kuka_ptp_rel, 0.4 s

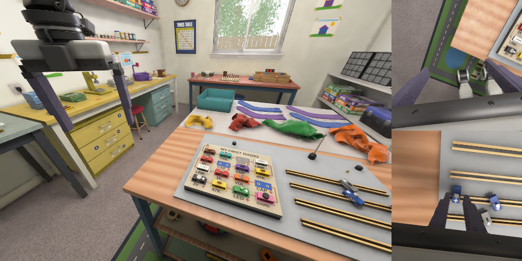R joints 88 114 -78 95 -88 101 -165, 212 -647 69, 0 0 -100, 57 83 0, 29. L joints 139 19 -121 70 -44 97 -139, 486 147 277, 0 0 -100, 0 -100 0, 128. Torso joints 199. Base. Camera 157 -20 430, 83 -19 -53, -22 -97 0

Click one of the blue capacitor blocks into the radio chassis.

R: PTP_REL {A1 0.87, A2 5.29, A3 -5.62, A4 5.98, A5 -1.28, A6 -10.20, A7 -1.32}
L: PTP_REL {A1 -0.07, A2 -0.03, A3 -0.01, A4 -0.09, A5 -0.01, A6 0.01, A7 -0.05}
